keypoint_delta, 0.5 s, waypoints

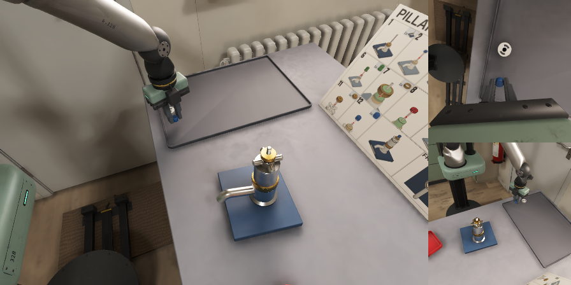R -160 486 519, 0 100 0, 80 0 60, 18. Base. Camera 530, -7 76 64, 100 9 0

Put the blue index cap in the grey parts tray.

R500515500514500510485500488 B500500500
